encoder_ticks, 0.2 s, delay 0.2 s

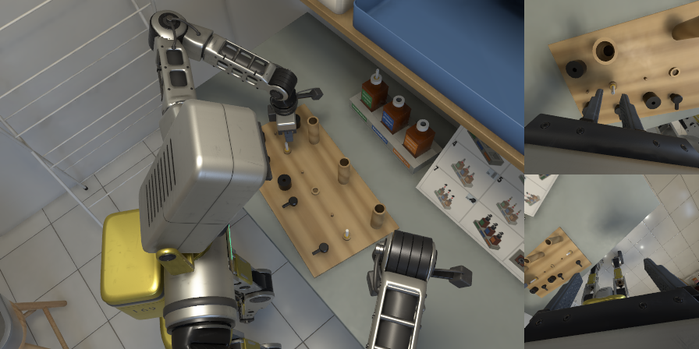R joints 128 38 -99 104 -58 97 -114, 379 -138 1209, 0 0 -100, 0 -100 0, 110. L joints 48 103 -69 130 82 -69 25, 260 399 944, 0 1 -100, -9 -100 -1, 31. Torso joints 470. Base. Camera 242 -325 2049, -6 48 -88, 98 -12 -13
3504,2482,917,3233,1391,3150,746,110,2590,3216,1260,3529,2987,1266,2337,31,470,0,0,2048

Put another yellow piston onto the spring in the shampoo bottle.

3505,2482,917,3234,1391,3149,746,110,2555,3209,1217,3538,2931,1322,2337,31,470,0,0,2048
